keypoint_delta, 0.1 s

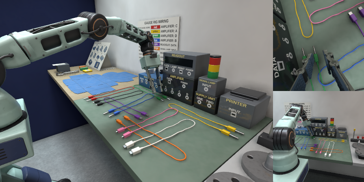R 102 291 810, 20 91 -37, -87 -1 -49, 29. Base. Camera 355, -1 35 94, 100 3 0

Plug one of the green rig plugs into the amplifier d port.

R502501500499502503499502503 B500500500
